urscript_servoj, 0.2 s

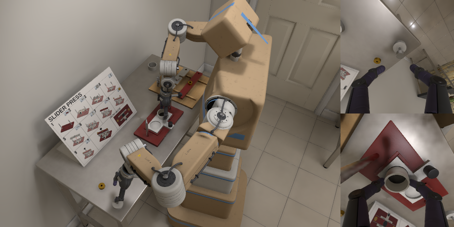R joints 93 -7 -111 96 -67 -6 73, 327 -16 47, 11 5 -99, -49 87 -1, 51, tips 0 -35 146, 0 33 146. L joints 103 77 -115 120 -68 -28 68, 367 488 97, 37 20 -91, -49 87 0, 56, tips 0 37 146, 0 -36 147. Torso joints 569. Base. Camera 3 922 1200, 19 -62 -76, -96 -29 0
servoj([1.6305, -0.1175, -1.9378, 1.6780, -1.1651, -0.1130, 1.2772]) # right
rq_move(152) # right
set_thumb([0.000, -0.035, 0.146]) # right
set_index([0.000, 0.033, 0.146]) # right
servoj([1.7911, 1.3494, -2.0058, 2.0950, -1.1916, -0.4834, 1.1940]) # left
rq_move(142) # left
set_thumb([0.000, 0.037, 0.146]) # left
set_index([0.000, -0.036, 0.147]) # left
set_torso([0.569])
set_base([0.000, 0.000, 0.0000])

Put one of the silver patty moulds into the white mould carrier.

servoj([1.6215, -0.0947, -1.9454, 1.7534, -1.1475, -0.2055, 1.3214]) # right
rq_move(182) # right
set_thumb([0.000, -0.019, 0.143]) # right
set_index([0.000, 0.009, 0.140]) # right
set_thumb([0.000, 0.038, 0.146]) # left
set_base([0.000, 0.000, -0.0001])
